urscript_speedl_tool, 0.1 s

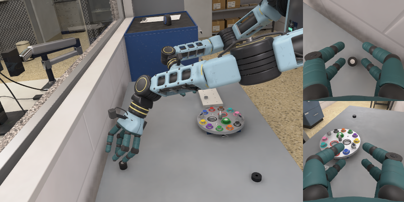R 103 423 886, 30 39 -87, -95 0 -33, 32, tips 19 -24 131, 19 24 131, -19 24 131, -19 -24 131. L -159 469 581, -53 77 -35, -56 0 83, 32, tips 18 24 131, 19 -24 131, -19 -24 131, -19 24 131. Base. Camera 531, -5 46 89, 99 11 0

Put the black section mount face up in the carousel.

speedl(in_tool([-0.072, 0.071, -0.176, 0.00, 0.00, 0.00]), a=5) # right
rq_move(182) # right
set_thumb([0.000, 0.000, 0.000]) # right
set_index([0.000, 0.000, 0.000]) # right
set_middle([0.000, 0.000, 0.000]) # right
set_ring([0.000, 0.000, 0.000]) # right
speedl(in_tool([0.000, 0.000, 0.000, 0.00, 0.00, 0.00]), a=5) # left
rq_move(183) # left
set_thumb([0.000, 0.000, 0.000]) # left
set_index([0.000, 0.000, 0.000]) # left
set_middle([0.000, 0.000, 0.000]) # left
set_ring([0.000, 0.000, 0.000]) # left
set_base([0.000, 0.000, 0.00])
